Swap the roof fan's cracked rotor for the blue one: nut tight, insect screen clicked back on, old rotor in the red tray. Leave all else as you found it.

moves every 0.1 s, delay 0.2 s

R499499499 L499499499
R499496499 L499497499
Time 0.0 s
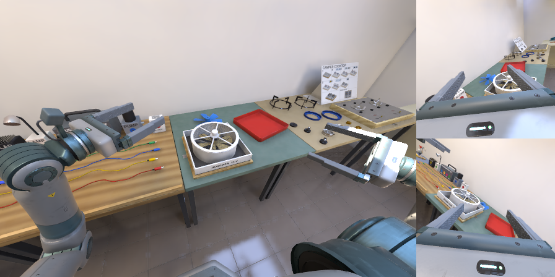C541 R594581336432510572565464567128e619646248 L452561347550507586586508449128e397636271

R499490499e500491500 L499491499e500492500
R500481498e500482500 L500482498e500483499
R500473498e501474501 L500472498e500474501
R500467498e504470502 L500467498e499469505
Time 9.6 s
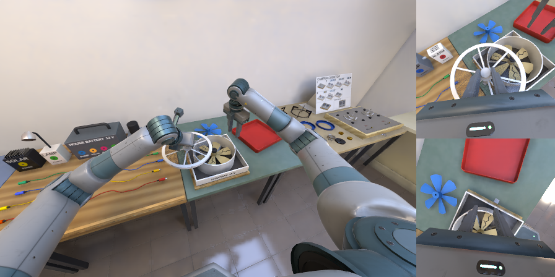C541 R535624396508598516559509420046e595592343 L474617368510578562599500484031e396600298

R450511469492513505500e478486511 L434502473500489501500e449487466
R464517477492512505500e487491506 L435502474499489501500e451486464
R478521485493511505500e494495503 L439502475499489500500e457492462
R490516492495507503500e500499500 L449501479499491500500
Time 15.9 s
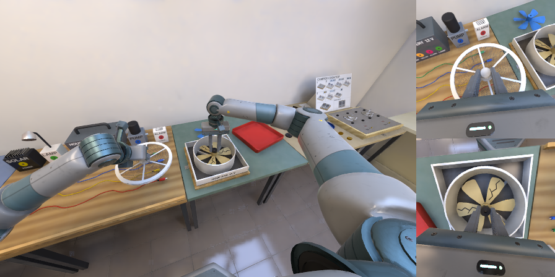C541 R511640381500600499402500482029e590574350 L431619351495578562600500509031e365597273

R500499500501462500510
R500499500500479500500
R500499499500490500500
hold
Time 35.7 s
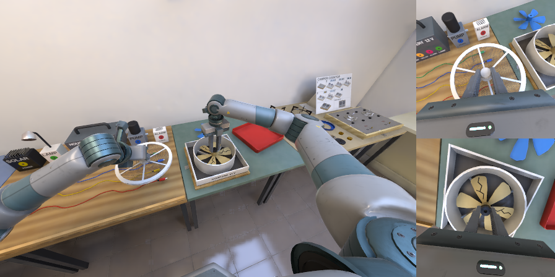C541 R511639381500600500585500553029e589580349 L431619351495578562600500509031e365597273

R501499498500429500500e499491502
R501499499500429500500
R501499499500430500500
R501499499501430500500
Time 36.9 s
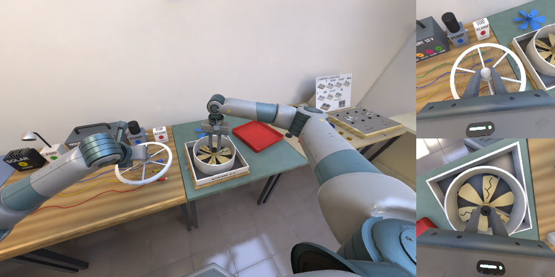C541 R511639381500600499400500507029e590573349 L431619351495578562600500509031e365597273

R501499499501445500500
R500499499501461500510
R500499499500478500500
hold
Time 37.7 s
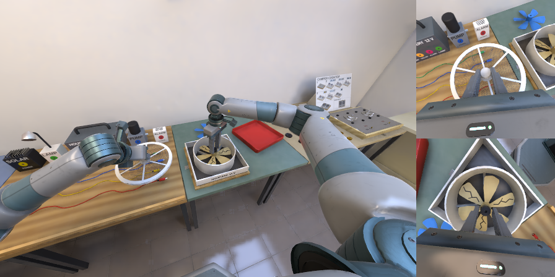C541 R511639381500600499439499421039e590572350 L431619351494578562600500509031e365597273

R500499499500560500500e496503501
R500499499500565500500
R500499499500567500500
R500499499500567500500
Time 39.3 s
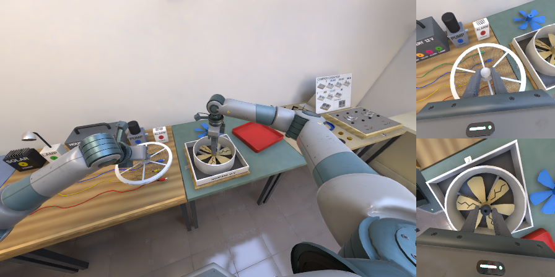C541 R511639381500600500530500595039e589577349 L431619351495578562600500509031e365597273

R500499499500568500500
R500499499500568500500
R501499499500567500500e497505500
R500499499500567500500
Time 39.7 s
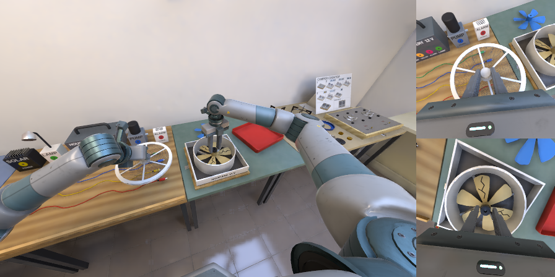C541 R511639381500600500589500545039e589580349 L431619351495578562600500509031e365597273

R500499499500567500500
R500499499500567500500
R500499499500568500500
R500499499500568500500
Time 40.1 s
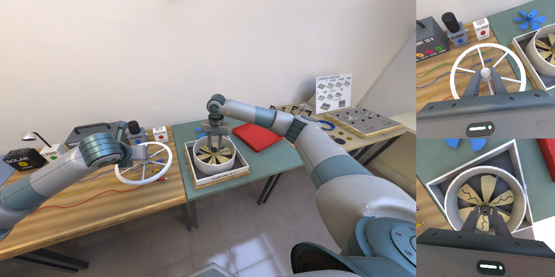C541 R511639381500600500595500468039e589582348 L431619351495578562600500509031e365597273

R500499499500568500500
R501499499500564500500
R501499498500545500500
hold
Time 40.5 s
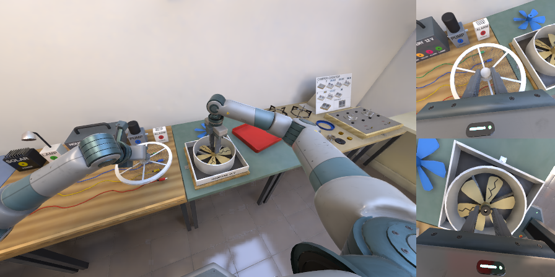C541 R511639381500600500543500410039e588585348 L431619351495578562600500509031e365597273

R500499499500508500500
hold
hold
hold
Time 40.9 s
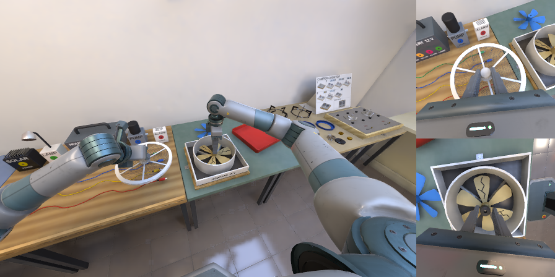C541 R511639381500600500504500400039e588587347 L431619351495578562600500509031e365597273

R500499499500499500461
hold
hold
hold
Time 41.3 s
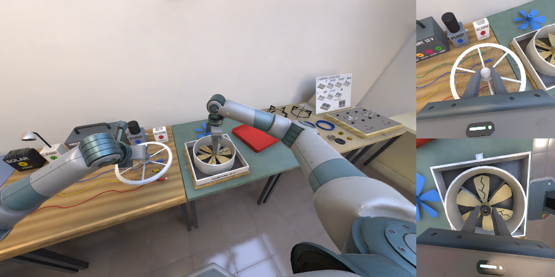C541 R511639381500600500504500400029e588587347 L431619351495578562600500509031e365597273

R500498499500488500500
R500498499500467500500
R500498499500447500500
R500498499501436500500
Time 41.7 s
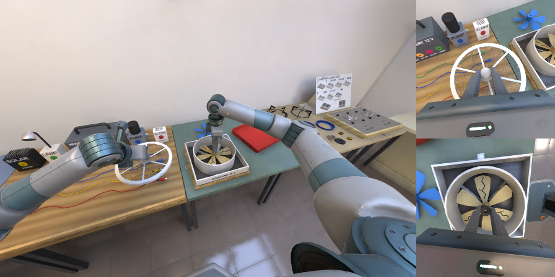C541 R511639381500600499511499401029e587586347 L431619351495578562600500509031e365597273

R500498498501433500500
R500498498501432500500
R500498498501432500500
R500498498500432500500
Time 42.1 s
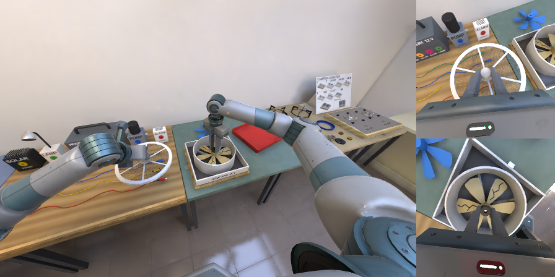C541 R511639381500600500575500434029e588584348 L431619351495578562600500509031e365597273

R500498498500432500500
R500498498500431500500
R501498498500431500500
R501498498500431500500e500490502
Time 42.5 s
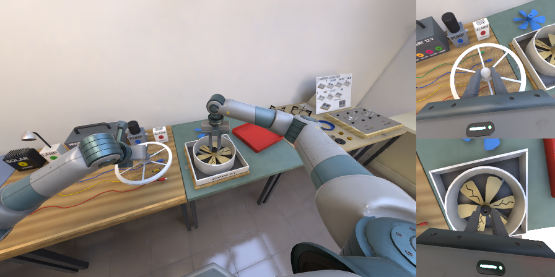C541 R511639381500600500600500508029e589581348 L431619351495578562600500509031e365597273

R501498498501432500500
R501498498501432500500
R501498498500432500500
R501498498500432499500
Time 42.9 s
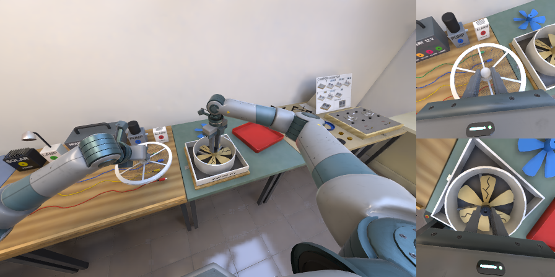C541 R511639381500600500563500578029e589578349 L431619351495578562600500509031e365597273

R501498498500432499500
R502498499500432499500
R502498499501431499500
R502498499501431500500
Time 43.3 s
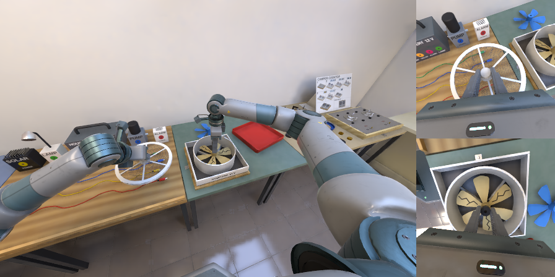C541 R511639381500600500488500599029e590576349 L431619351495578562600500509031e365597273

R502497499501444500500
R501496499500465499500
R501496499500485499500
hold
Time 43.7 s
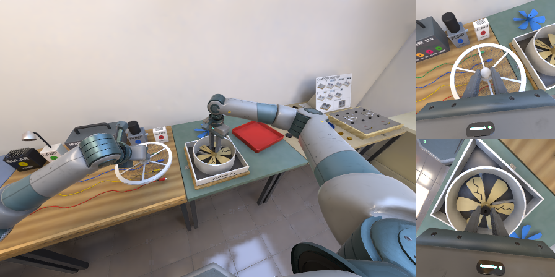C541 R511639381499600500424499565029e590574349 L431619351495578562600500509031e365597273

hold
hold
R500488499500505500500
R501477499500510500500
R506468499500516500500
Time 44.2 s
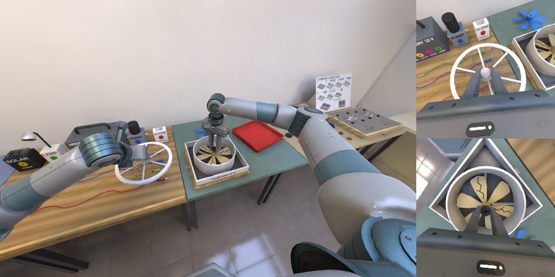C541 R511638381500600500419500559029e590574349 L431619351495578562600500509031e365597273

R513468498500519500500
R529475498500521500500
R544485498500522500500
R556494497500522500500
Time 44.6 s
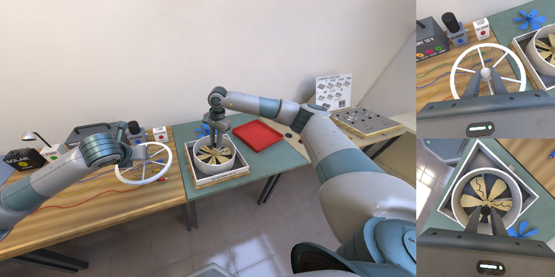C541 R513630381500600500429500571029e592570349 L431619351495578562600500509031e365597273

R562498497500522500500
R564500497500522500500e548496475
R564500497499522500500e548495472
R564500497499523500500
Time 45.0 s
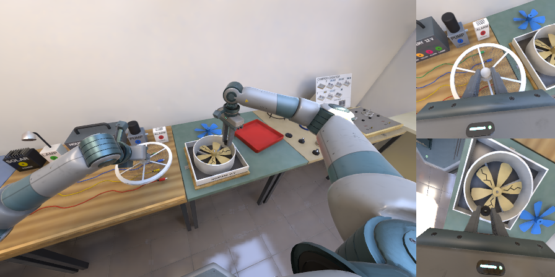C541 R529626380500600501450499587029e606568344 L431619351495578562600500509031e364597273

R563501497500522500500
R559505497500522499500
R553510498500522499500
R543519498500522499500
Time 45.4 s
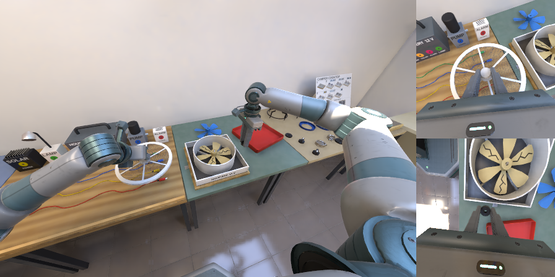C541 R551627380499600500475500597029e622567333 L431619351495578562600500509031e364597273

R533528498500522500500
R521539498500522500500
R512546498500522500500
R505551499501521500500
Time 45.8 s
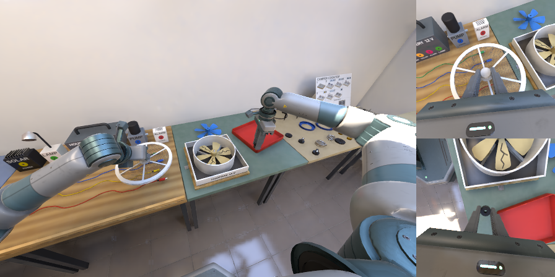C541 R567633379500600500501500600029e632568324 L430619351494578562600500509031e364597273

R501551499501520500500
R500543499501516500500
R500532498500511500500e496510502
R500521499500506500500
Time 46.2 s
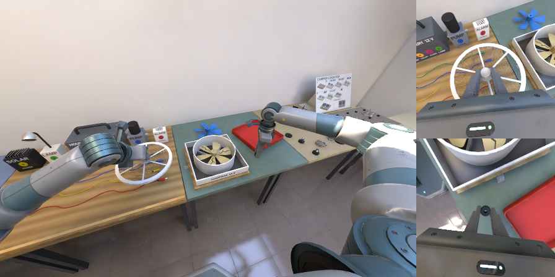C541 R570650379500600500526500597029e633573322 L430619351494578562600500509031e364597273

R499514499
R499508499
hold
R499500499501500500500
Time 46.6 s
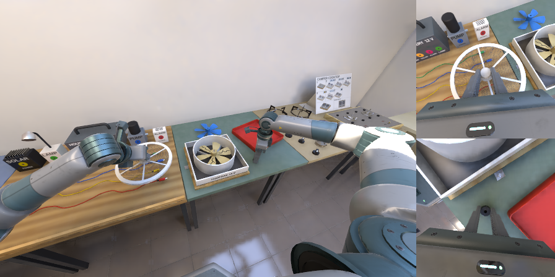C541 R571659379500600500536500593029e632576323 L430619351494578562600500509031e364597273

hold
hold
hold
R499500499500500500521
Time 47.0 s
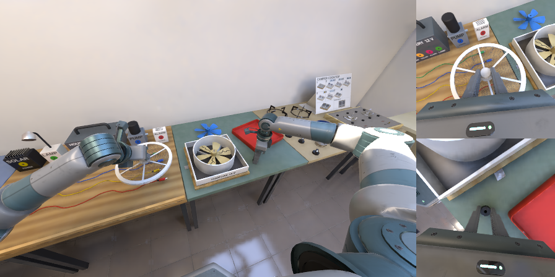C541 R571660379500600500536500593029e632577323 L430619351494578562600500509031e364597273

hold
hold
R500498499
R500492499
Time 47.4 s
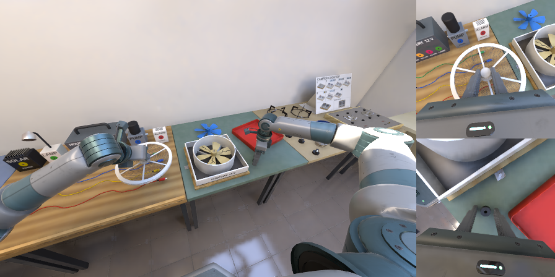C541 R570661379500600500536500593050e632577323 L430619351494578562600500509031e364597273

R500482499
R499467499501503501500
R498452499502508504500
R498441499503512506500
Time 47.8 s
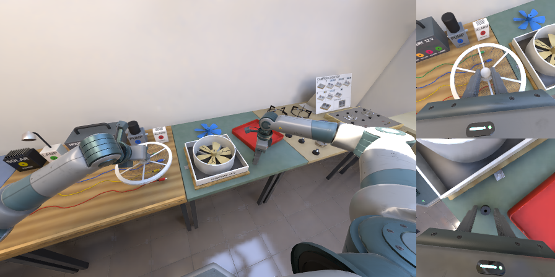C541 R571657379500600500536500593050e632576322 L431619351494578562600500509031e364597273

R498435500503515507500
R492438499504516507500
R484445499505516508500
R473458498506516508500
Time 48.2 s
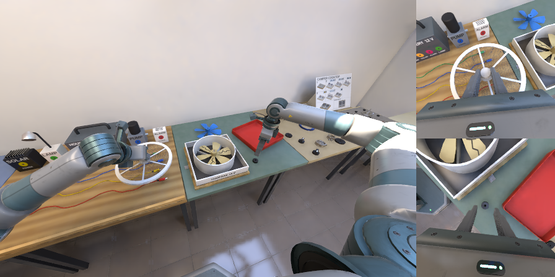C541 R570638379494600504549499587050e636570319 L430619351494578562600500509031e364597273

R463471498508517508500e495494506
R453484498509517508500e492499510
R446492498510518508500
R442498497511518509500
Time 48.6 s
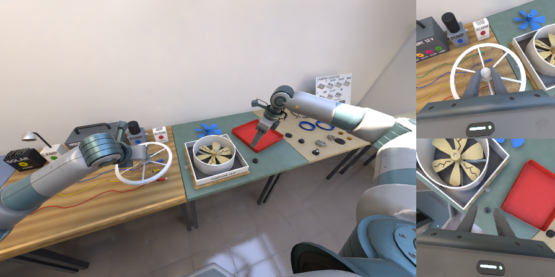C541 R561625379487598514565498576050e638567319 L430619352494578562600500509031e364597273

R439499497511518509500
R439500496511517509500
R439500496511517509500
R441500496511517509500
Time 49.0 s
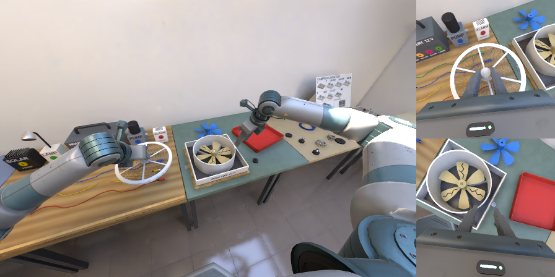C541 R541624379482594530580496560050e632568324 L430619352494578562600500509031e364597273

R443501497511518509500e455519530
R450507499510516508500e456521526
R458515501509513507500e462523520
R470523503508508505500 L500499499
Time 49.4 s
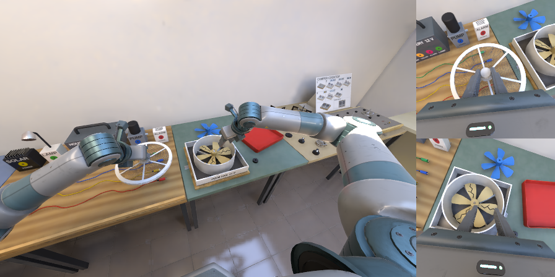C541 R521625378481587546591498542050e619575334 L431619351494578562600500509031e364597273

R482526504507504504500
R492521503
R498513501
R499504500
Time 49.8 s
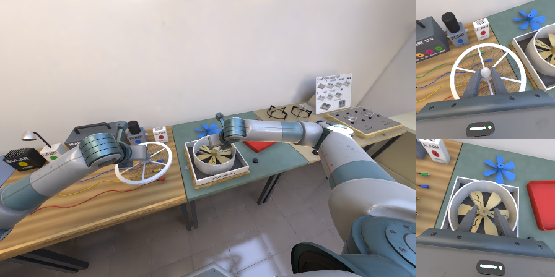C541 R512632380481581555594500533050e609582339 L431619351495578562600500509031e365597273

hold
R499499499501500500500
hold
hold
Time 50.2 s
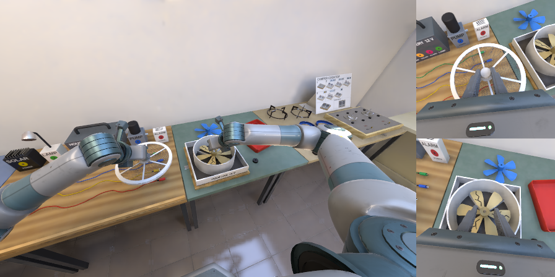C541 R511635380481581556594500533050e609585339 L431619352494578562600500509031e365597273

hold
R500505500
R499511502
R499517503
R499519503
